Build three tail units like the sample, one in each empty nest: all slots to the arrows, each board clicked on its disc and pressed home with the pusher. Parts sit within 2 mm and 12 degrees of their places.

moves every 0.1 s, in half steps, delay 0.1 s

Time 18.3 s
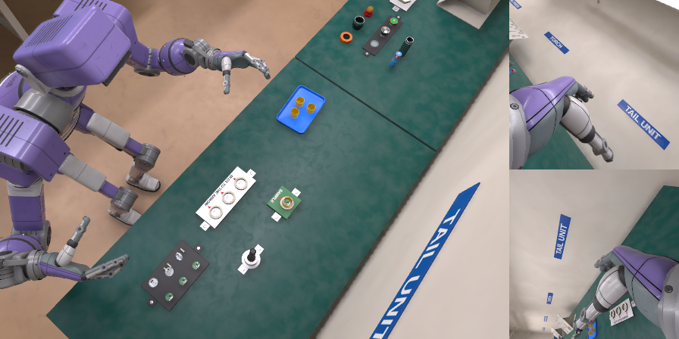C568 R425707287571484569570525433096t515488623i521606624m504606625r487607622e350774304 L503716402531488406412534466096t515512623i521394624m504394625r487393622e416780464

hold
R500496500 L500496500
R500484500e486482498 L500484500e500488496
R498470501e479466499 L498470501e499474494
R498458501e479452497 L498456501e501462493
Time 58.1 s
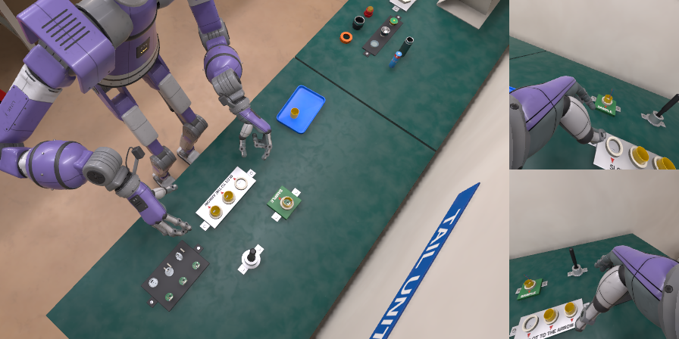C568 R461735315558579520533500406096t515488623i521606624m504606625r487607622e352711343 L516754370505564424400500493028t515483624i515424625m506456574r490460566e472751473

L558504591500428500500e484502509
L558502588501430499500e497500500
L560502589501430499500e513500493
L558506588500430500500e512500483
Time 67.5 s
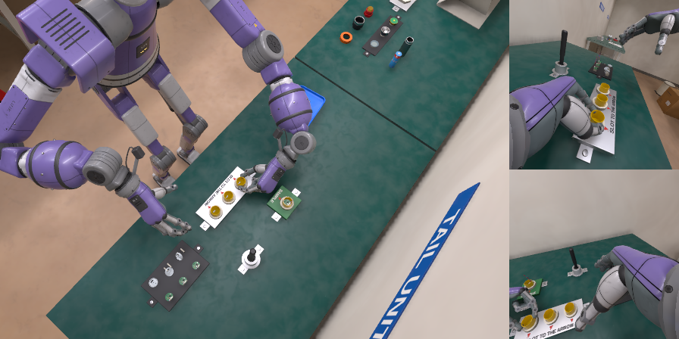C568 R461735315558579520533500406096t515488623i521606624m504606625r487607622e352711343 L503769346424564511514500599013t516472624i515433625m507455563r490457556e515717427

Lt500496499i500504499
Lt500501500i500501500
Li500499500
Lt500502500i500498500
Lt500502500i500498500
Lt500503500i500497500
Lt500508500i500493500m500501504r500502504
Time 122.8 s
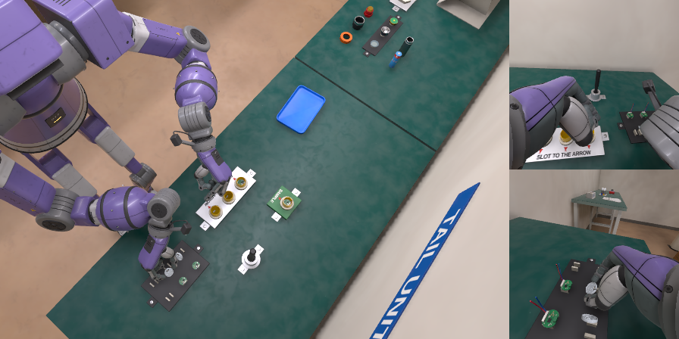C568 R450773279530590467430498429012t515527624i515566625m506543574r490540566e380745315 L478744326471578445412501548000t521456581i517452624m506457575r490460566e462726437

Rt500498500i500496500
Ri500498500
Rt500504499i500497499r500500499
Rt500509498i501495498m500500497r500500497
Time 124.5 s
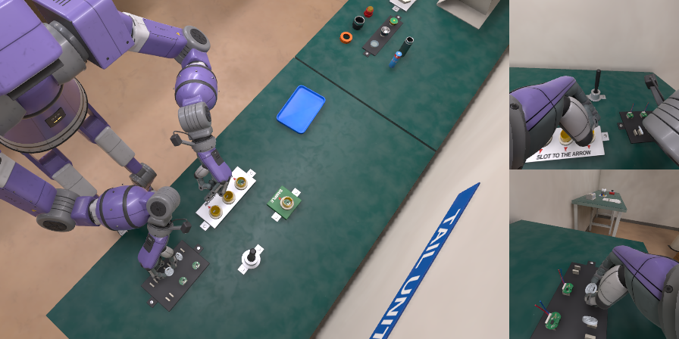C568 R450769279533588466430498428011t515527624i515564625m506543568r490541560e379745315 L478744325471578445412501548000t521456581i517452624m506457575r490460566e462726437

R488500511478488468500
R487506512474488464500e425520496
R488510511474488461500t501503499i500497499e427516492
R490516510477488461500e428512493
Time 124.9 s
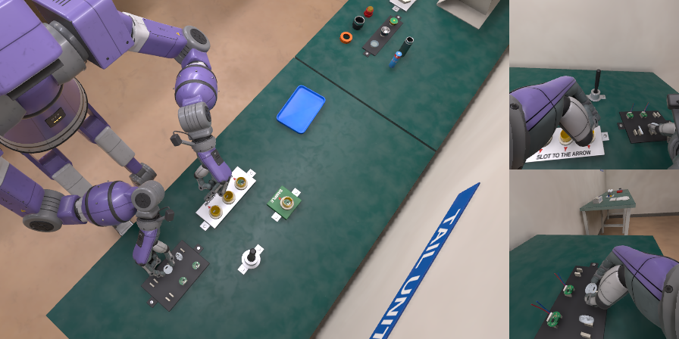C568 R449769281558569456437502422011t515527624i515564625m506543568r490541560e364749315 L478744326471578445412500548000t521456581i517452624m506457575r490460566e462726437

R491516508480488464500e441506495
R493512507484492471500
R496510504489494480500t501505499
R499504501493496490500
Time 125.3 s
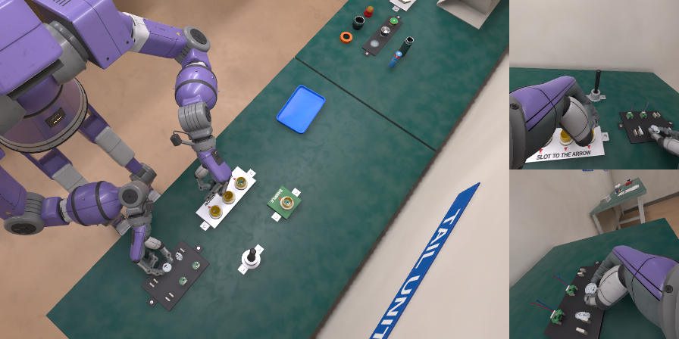C568 R448771283572551453443505418011t515527624i515564625m506543568r490541560e355750314 L478744325471578445412501548000t521456581i517452624m506457575r490460566e462726437

hold
R500500500500500500500
hold
hold
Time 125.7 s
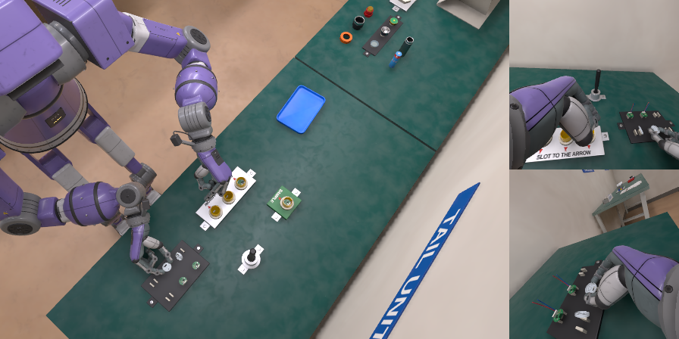C568 R448771283574548453444505417011t516528624i515564625m506543568r490541560e354750314 L478744326471578445412501548000t521456581i517452624m506457575r490460566e462726437

R500506500
R500510500
R501510501
hold
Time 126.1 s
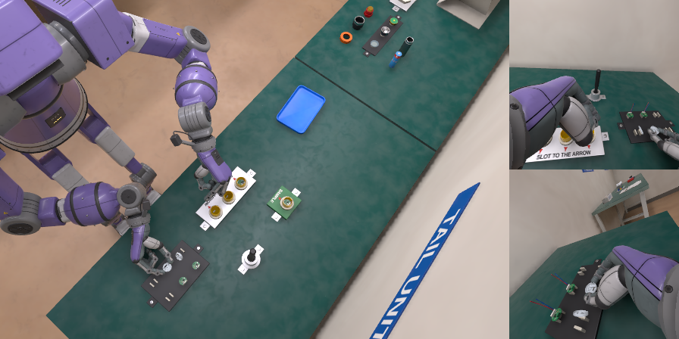C568 R448773283574548453444505417011t516528624i515564625m506543568r490541560e354750314 L478744325471578445412501548000t521456581i517452624m506457575r490460566e462726437

R500500500
Rt499504499
Rt499503499 L497502497500498500500
Rt500501500i500499500 L489506485497494497500
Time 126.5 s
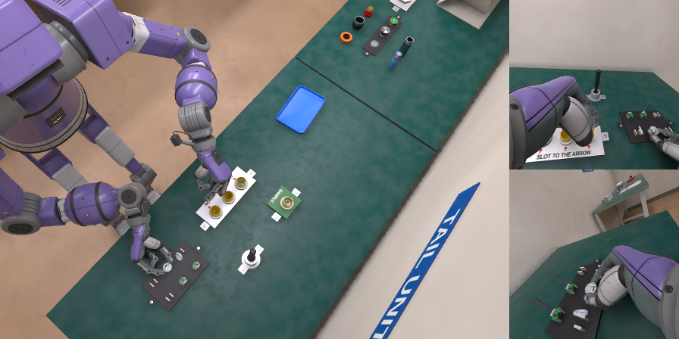C568 R448773283574548453444505417011t515528624i515564625m506543568r490541560e354750314 L478744325471578445412501547000t521456581i517452624m506457575r490460566e461726437

Rt501499500i500501500 L478512471492490491500
Rt501499500i500502500 L463518452486486485500
Rt500498500i500502500 L454522442484482482500
Rt500497500i500503500 L450522438484480480500
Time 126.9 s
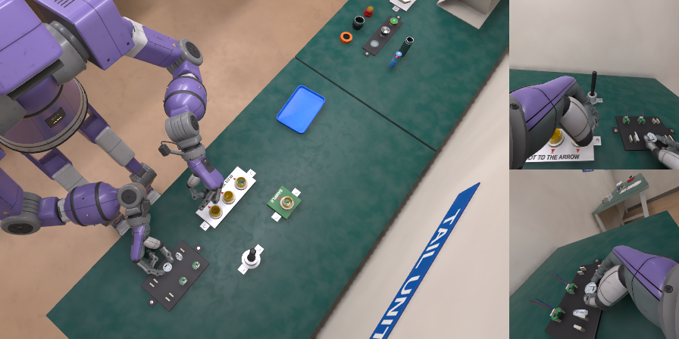C568 R448773283574548453444505417013t516526624i515566625m506543568r490541560e354750314 L472747316483576437409512539000t521456581i517452624m506457575r490460566e451738428

R500498500t500494500i500506500m500500501r500500501 L454520442485482481500
R500484497500494500500i500507500m500500502r500499503 L463516455488486484500
R500470494501486501500t500496500m500500504r500499504 L475510471492490488500e456522473
R499476487503466509500t499498500m500500504r500499504 L489504485e481508488
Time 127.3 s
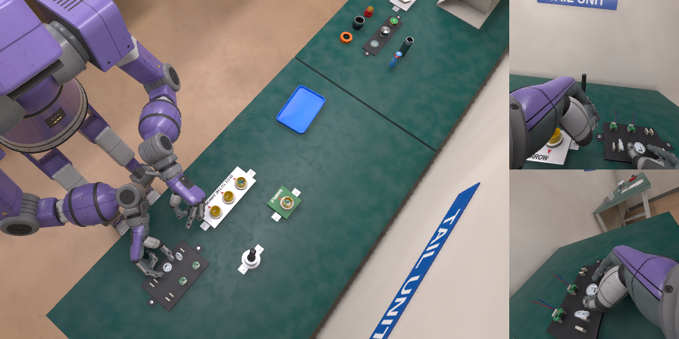C568 R448769282577549459450506413023t516521624i515573625m506543571r490540563e352750312 L464751306499571429407526527000t521456581i517452624m506457575r490460566e436747419

R496488481504446513500m500500504r500500503 Le494502497
R496494479502434514500e426454397
R496494479502432514500e430440390
R498494477500430514500e441426391 L500500500
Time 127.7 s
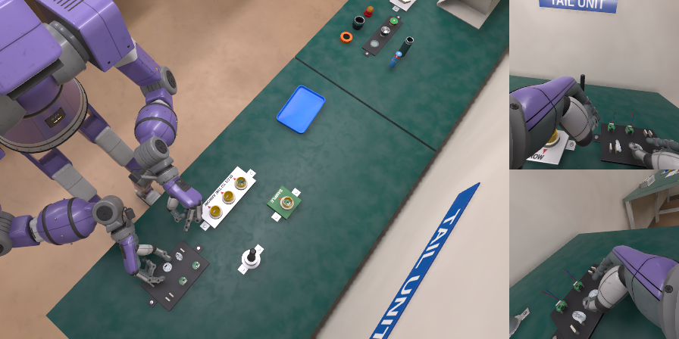C568 R448768280582557492487504401024t515520624i515574625m506543574r490540566e339741293 L464751306499571429407526527000t521456581i517452624m506457575r490460566e436747418

R499494479498430516500e452416397
R501496480495430515500e468408404
R501494480495430515500
R502496479494430514500
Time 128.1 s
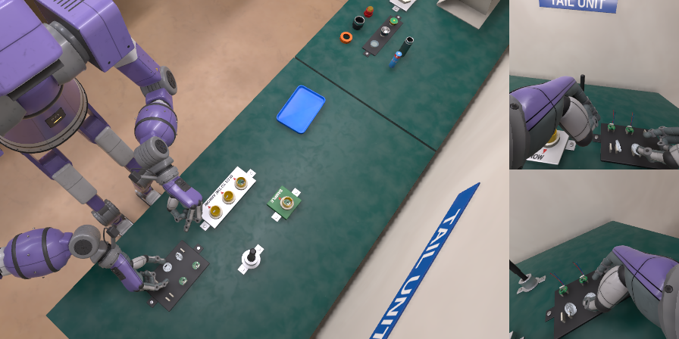C568 R448767277570566528536502407024t515520624i515574625m506543574r490540566e332724274 L464751306499571429407526527000t521456581i517452624m506457575r490460566e436747418

R503496480493432512500
R505496482493444510500
R505496485493452507500
R506498489494458505500
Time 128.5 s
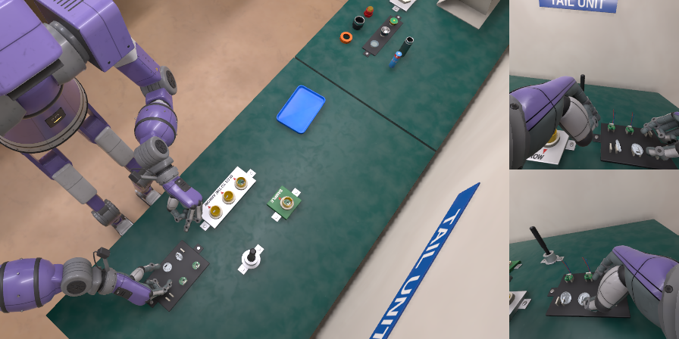C568 R448767275546573551573501432024t515520624i515574625m506543574r490540566e337707262 L464751306499571429407526527000t521456581i517452624m506457575r490460566e435747418

R507498488493464504500
R512498486494472503500
R513500488496478504500
R513500485496480504500
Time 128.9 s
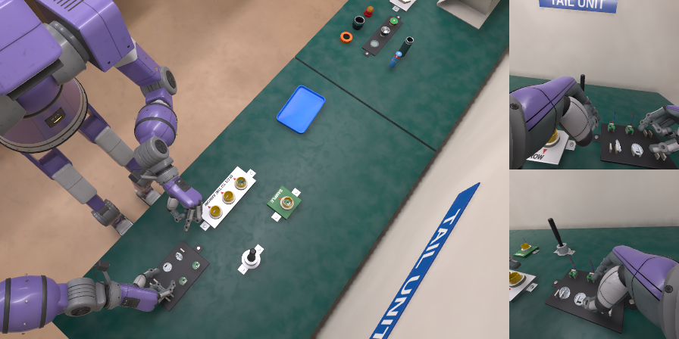C568 R450767273536575556584500446024t515520624i515574625m506543574r490540566e350691255 L464751306499571429407526527000t521456581i517452624m506457575r490460566e435747418

R516500479494482503500
R536502474e589450504
R554510485499496501500e573492511
R551512504e549514512
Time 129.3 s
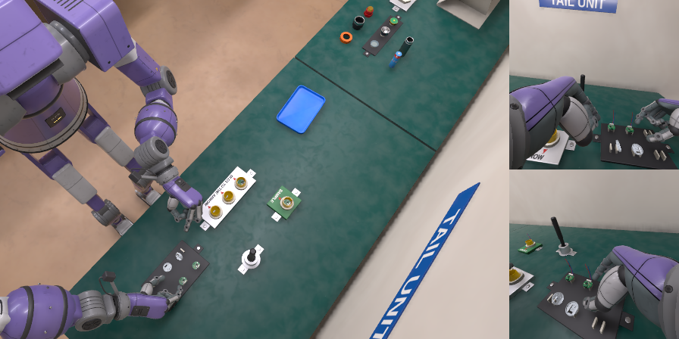C568 R457767269531576557588500453024t515520624i515574625m506543574r490540566e368680255 L464751306499571429407526527000t521456581i517452624m506457575r490460566e435747418

R533510518e522522506
R517504515e506514503
Re500508500
hold
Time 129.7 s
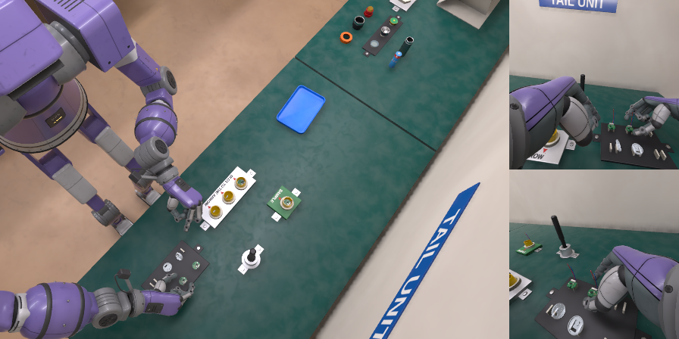C568 R461769272530577557588500453024t515520624i515574625m506543574r490540566e371683256 L464751306499571429407526527000t521456581i517452624m506457575r490460566e436748418

hold
hold
hold
R499510501t500503500i500497500
R496518501t500505500i500495500
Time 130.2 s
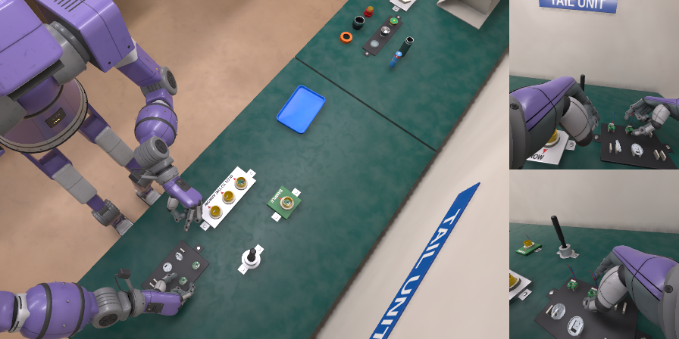C568 R461769272530577557588500453023t515520624i515573625m506543574r490540566e371683256 L464751306499571429407526527000t521456581i517452624m506457575r490460566e436748418

R496516501t500501500i500498500
Rt500504499i500496499m500501499r500500499
R500502500t500501500i500498500m500501500r500500501
Rt500502500i500497500r499500500
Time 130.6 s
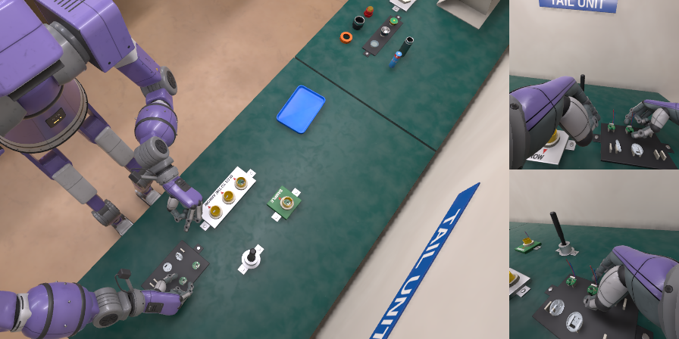C568 R461771272530577557588500453016t515525624i515568625m506544574r490540566e371685256 L464751306499571429407526527000t521456581i517452624m506457575r490460566e436748418

Rt500499501i500500501m500500501r500500501
Rt500503500i500496500
Rt500504500i500495500
Rt500505500i500494500
Rt500504500i500495500
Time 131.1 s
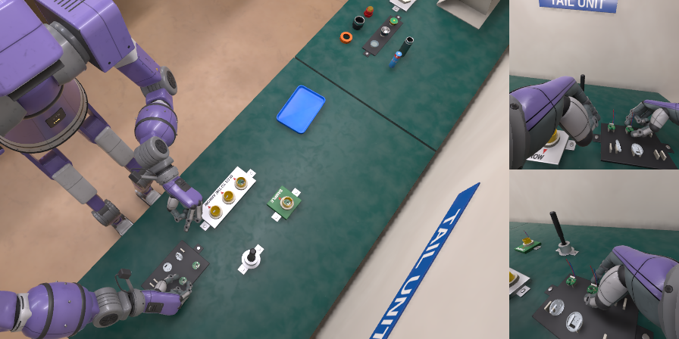C568 R461771272530577557588500453011t515528624i516564626m506544574r490540566e371685256 L464751306499571429407526527000t521456581i517452624m506457575r490460566e436748418

Rt500504500i500495500
Rt499504500i500494500
Rt500502499i500496499r500500499
Rt500507498i501492497m500500497r500500497
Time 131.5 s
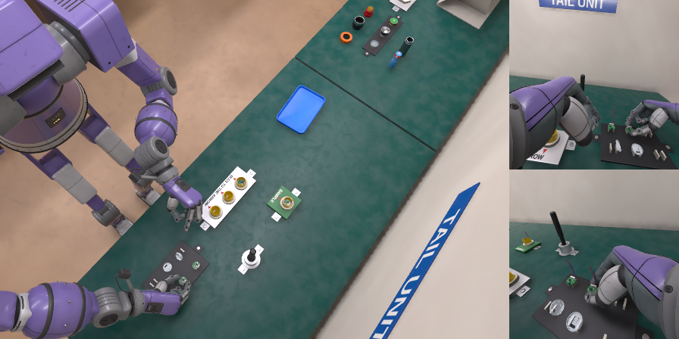C568 R461771272530577557588500453008t515529625i515561626m506544574r490540566e371685256 L464751306499571429407526527000t521456581i517452624m506457575r490460566e436748418

Rt501508498
Rt501510498i501492498m500500497r500500497
Rm500500497r500500497
Rm500500497r500500497
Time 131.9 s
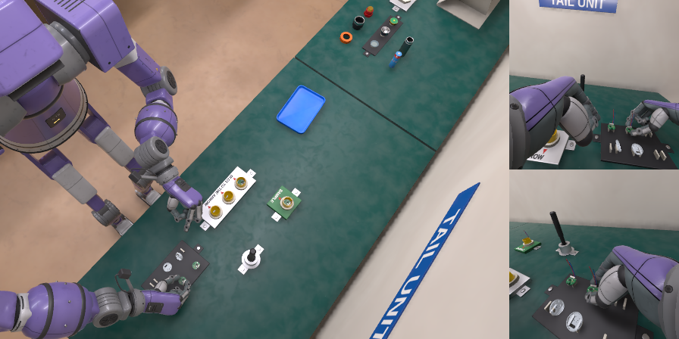C568 R461771272530577557588500453007t515530624i515561626m506544570r490540562e371685256 L464751306499571429407526527000t521456581i517452624m506457575r490460566e436748418

Rt501508498m500500497r500500497
hold
R499496501m500500497r500501497
R494482505
R487468512500502500500
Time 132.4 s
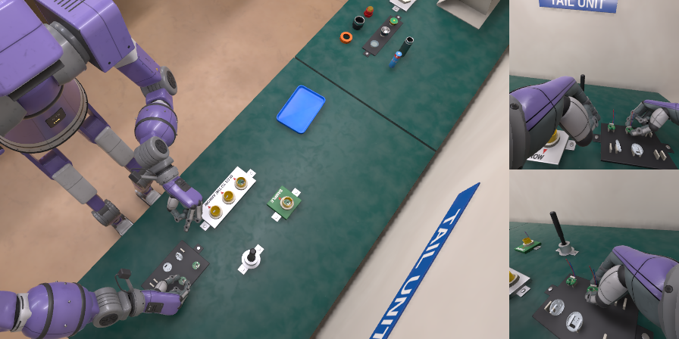C568 R461771272530577557588500453007t515530624i515561626m507544567r490541558e369684256 L464751306499571429407526527000t521456581i517452624m506457575r490460566e436748418

R468476530501508501500m500500497r500501499
R450490544501512501500e387572502
R446500536500512500500e396576512
R462502524499508499500e430554516
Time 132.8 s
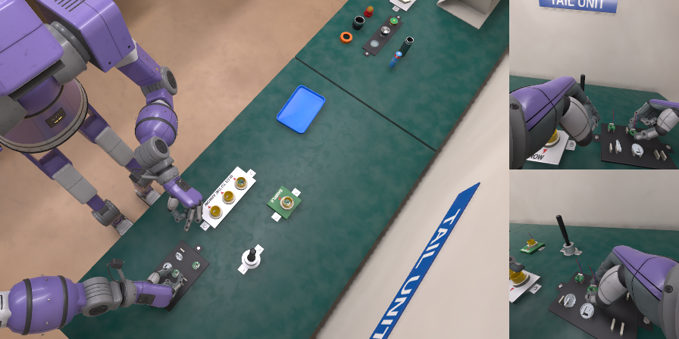C568 R453767279533577555585501448007t515530624i515561626m507544564r490542557e350695256 L464751306499571429407526527000t521456581i517452624m506457575r490460566e436747418

R481506515501504499500e464532512
R494502505501502499500e486512505
R499502501e499502501
Re501500499
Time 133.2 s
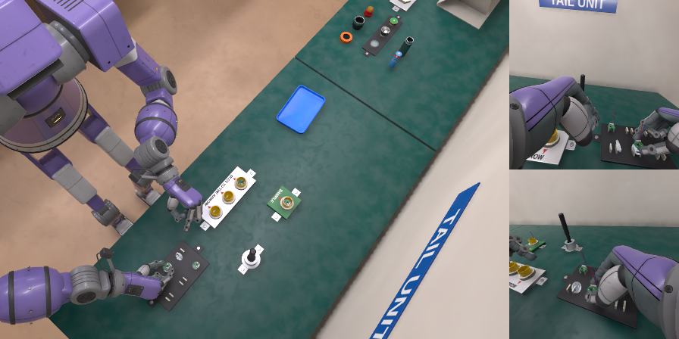C568 R449767281535577554584500445007t515530624i515561626m507544564r490542557e346699257 L464751306499571429407526527000t521456581i517452624m506457575r490460566e436747418

hold
hold
hold
hold
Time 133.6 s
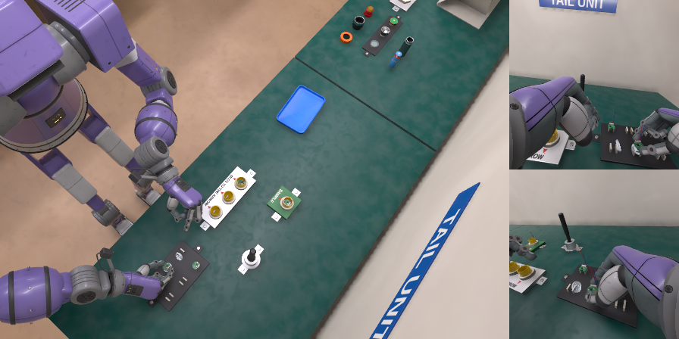C568 R449768281535576554584500445007t515530624i515561626m507544564r490542557e346699257 L464751306499571429407526527000t521456581i517452624m506457575r490460566e436748418

hold
R501502501
R503504500
R503506500
R500506500
R500506500
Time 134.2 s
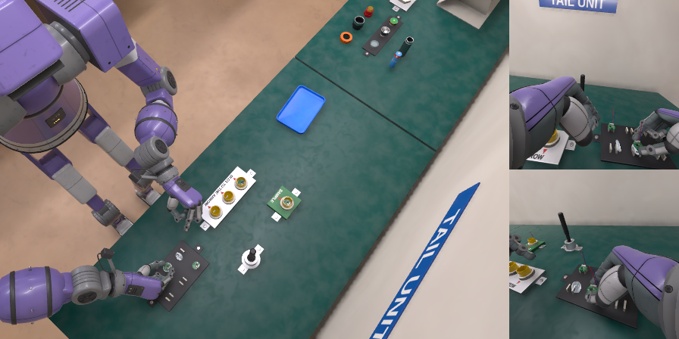C568 R450768281535576554584500445007t515530624i515561626m507544564r490542557e346700257 L464751306499571429407526527000t521456581i517452624m506457575r490460566e436748418

R500504500 L499502499
R500506500 L491506484503500497500
R500506500 L480514467507500496500
L466522447511500495500
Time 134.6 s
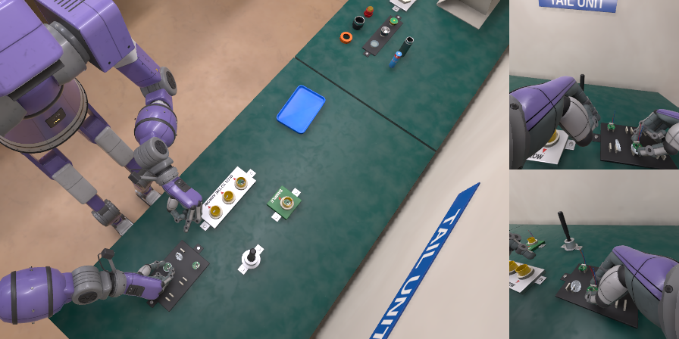C568 R450769281535576554584500445007t516531624i515561626m507544564r490542557e346700257 L462752303500572431408526528000t521456581i517452624m506457575r490460566e434749414

L457528434513500493500e480508429
L457530436513500493500e499498432
L468528448510500493500e507494446
L477530464507502496500
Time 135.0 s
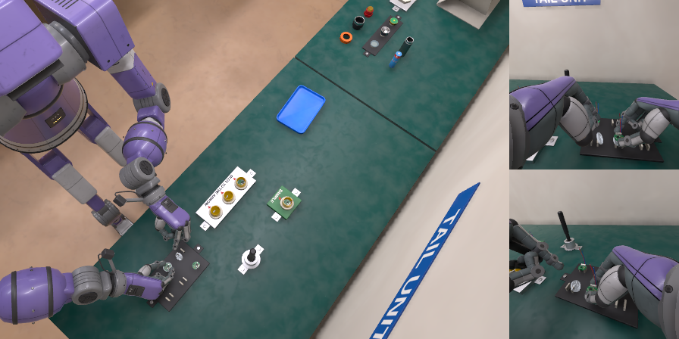C568 R450769281535576554584500445007t516531624i515561626m507544564r490542557e347700257 L455758291503578437409528530000t521456581i517452624m506457575r490460566e432749401

R499504501 L482532473
Ri501491497m500501500r500501499 L488532481
L489528485
L496516493
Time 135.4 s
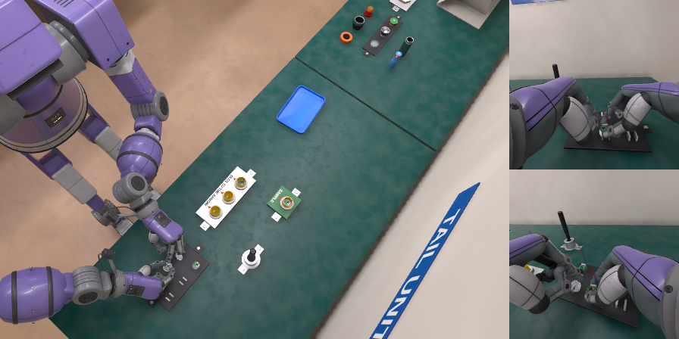C568 R450769281535576554584500445007t516531624i515561626m507545564r490543556e346700257 L451765286504579439409528531000t521456581i517452624m506457575r490460566e430749397

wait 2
L500500500
hold
Rt498507498
hold
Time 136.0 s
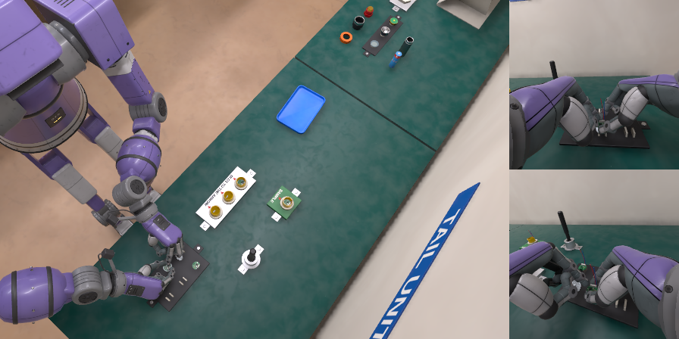C568 R450769281535576554584500445007t516531624i515560626m507545564r490543556e346700257 L451766285504579439409528531000t521456581i517452624m506457575r490460566e430750397

hold
hold
hold
hold
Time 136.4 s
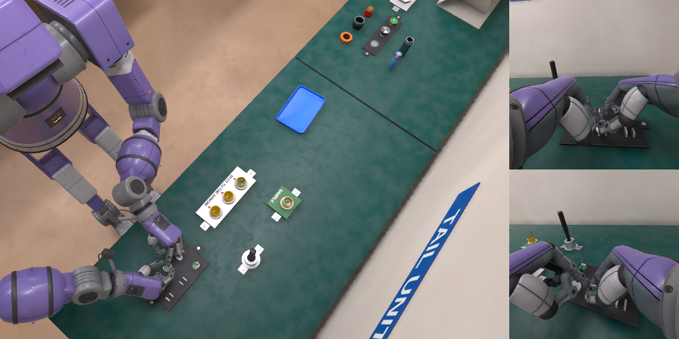C568 R450769281535576554584500445007t516530624i515560626m507545564r490543556e346700257 L451766285504579439409528531000t521456581i517452624m506457575r490460566e430750397

hold
hold
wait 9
R500496500 L505480509
R503488497 L513462520499498501500
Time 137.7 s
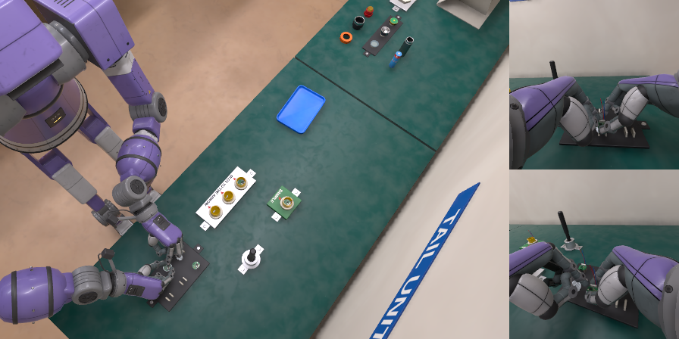C568 R450769281535576554584500445007t515530624i515560626m507545564r490543556e346700257 L452764286504579439409528531000t521456581i517452624m506457575r490460566e430750398

R513488488497500497500 L527452543494500503500e527496538
R523492481495498494500 L539456562491500505500e536494562
R528498480495498494500 L546462572487500507500e536490579
R523500481 L544470571486500508500e529486580
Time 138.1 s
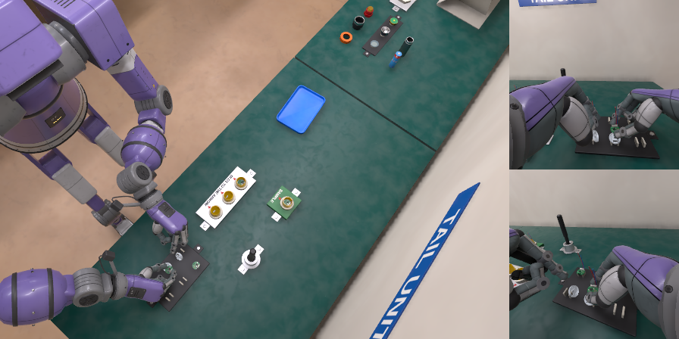C568 R453767278537577553584497446007t514530624i515560626m507545564r490543556e349699257 L457756295502576435408527529000t521456581i517452624m506457575r490460566e436748409

R515500486497500497500 L535478558488500508500e523486569
R506500495499500499500 L523484539491500505500e514488544
Rt502508498 L511494517e506494521
L504498504e503498506
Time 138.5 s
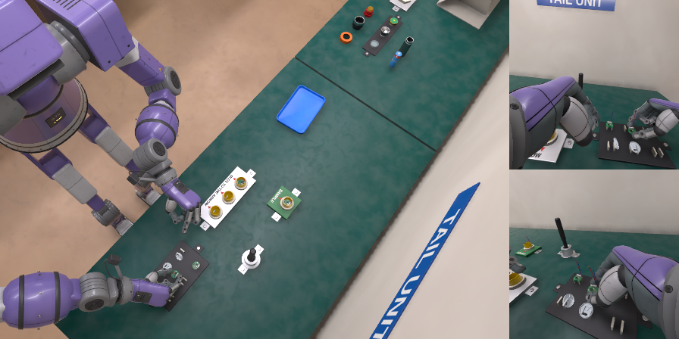C568 R456767276538577552584495446007t514530624i515560626m507545564r490543556e351698257 L464751306499571429407525527000t521456581i517452624m506457575r490460566e439746419

hold
hold
hold
R484500512503502503500
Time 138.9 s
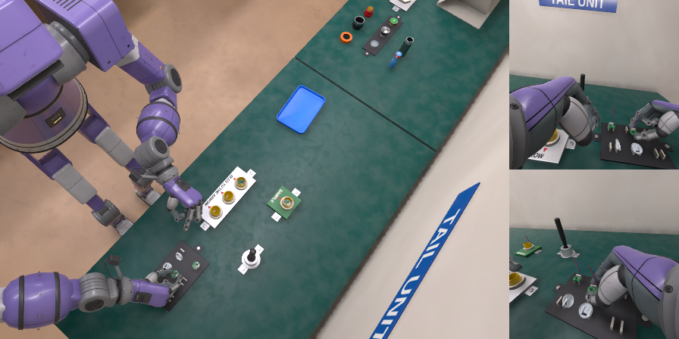C568 R456767276538577552584495446007t515530624i515560626m507545564r490543556e351698257 L464751306499571429407525527000t521456581i517452624m506457575r490460566e439746419

R471498525505506506500
R468500527505506506500
R475502520504504504500
R487504512504502502500
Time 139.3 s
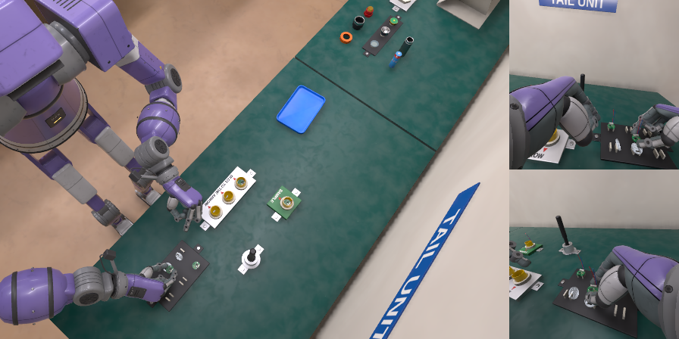C568 R451767280537577553582499443007t515530624i515560626m507545564r490543556e345701258 L464751306499571429407525527000t521456581i517452624m506457575r490460566e439746419

hold
hold
hold
hold
R499502499
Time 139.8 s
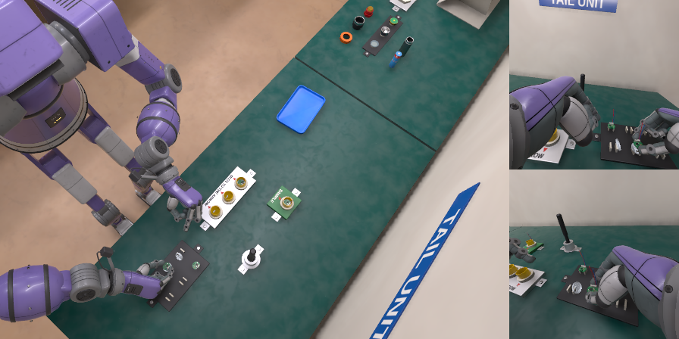C568 R450768281537576554582501443007t515530624i515560626m507545564r490543556e344701258 L464751306499571429407525527000t521456581i517452624m506457575r490460566e439746419

R499504499
R499506499
R500506500
R500506500
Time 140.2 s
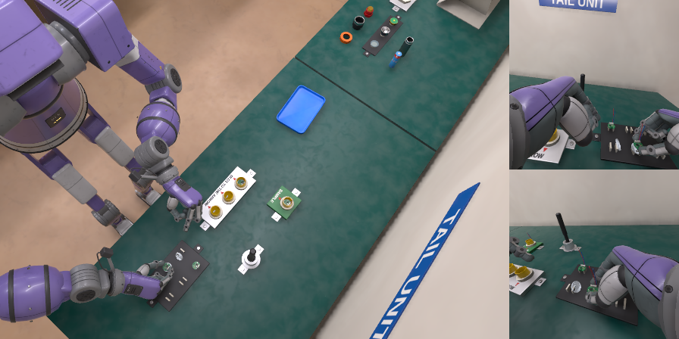C568 R449769281537576554582501443007t515530624i515560626m507545564r490543556e344702258 L464751306499571429407525527000t521456581i517452624m506457575r490460566e439746419

R500506500 L499500499
R500506500 L491506484503500497500
R500506500 L480514467507500496500
L466520447511500495500
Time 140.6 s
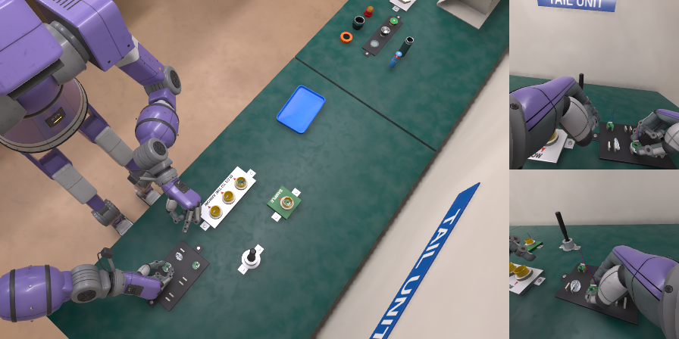C568 R449770281537576554582501443007t515530624i515560626m507545564r490543556e345702258 L462753303500572431407526528000t521456581i517452624m506457575r490460566e438747416

L458526435514500492500e474512423
L460528436514500492500e477508426
L466528447510500493500e479504440
L474530461506500497500
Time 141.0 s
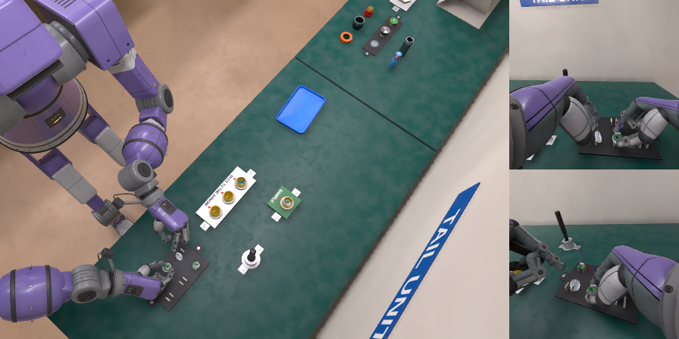C568 R449770281537576554582501443007t515530624i515560626m507545564r490543556e345702258 L454759289504579438409528530000t521456581i517452624m506457575r490460566e433749401

L482532473
L488530481
L491528487500500500500
L496516493
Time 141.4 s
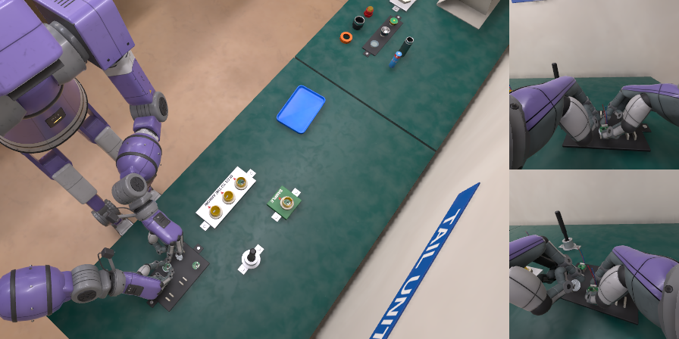C568 R449770281537576554582501443007t515530624i515560626m507545564r490543556e345702258 L451765286504579439409528530000t521456581i517452624m506457575r490460566e430750397

hold
Rt502508498 L500500500
hold
hold
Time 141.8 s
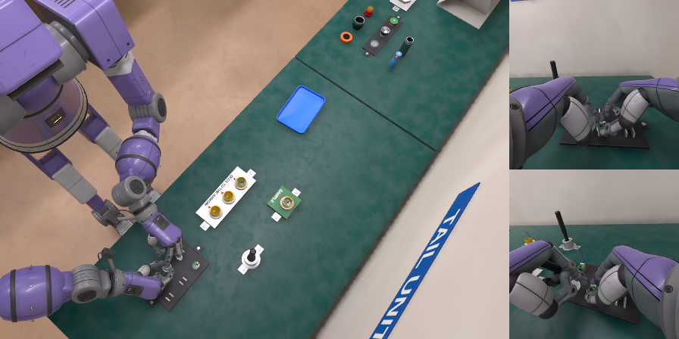C568 R449770281537576554582501443007t516530624i515560626m507545564r490543556e345702258 L451765286504579439409528530000t521456581i517452624m506457575r490460566e429750397

L493506496
L488512493
L489516491
L496514496
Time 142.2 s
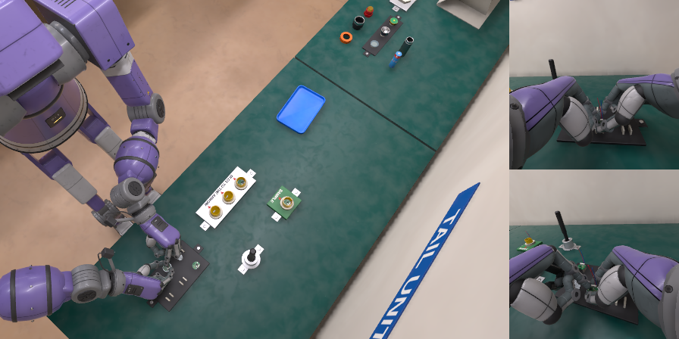C568 R449770281537576554582501443007t516530624i515560626m507545564r490543556e345702258 L449767284504579439409528530000t521456581i517452624m506457575r490460566e428750396

L499508499
hold
hold
L500502500
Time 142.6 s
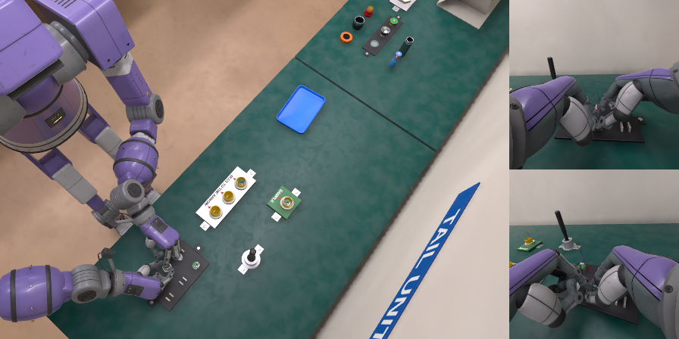C568 R449770281537576554582501443007t516530624i515560626m507545564r490543556e345702258 L449768284504579439409528530000t521456581i517452625m506457575r490460566e427750396

L500506500i500501500
L500512500
L500516500
L500518500i500499500
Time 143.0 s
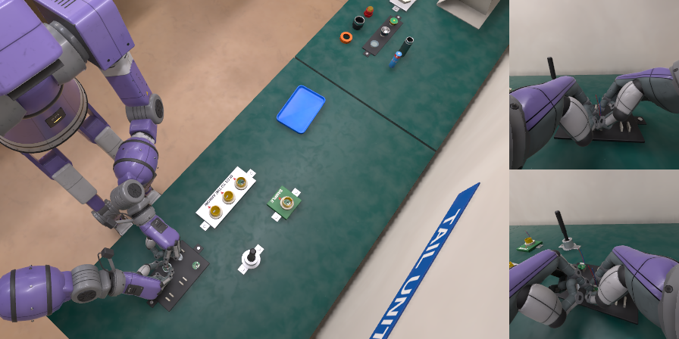C568 R449770281537576554582501443007t515530624i515560626m507545564r490543556e345702258 L449769284504578438409529530000t521456581i517453624m506457575r490460566e427750396

L499520501
L499522501
L500522500i500499500
hold
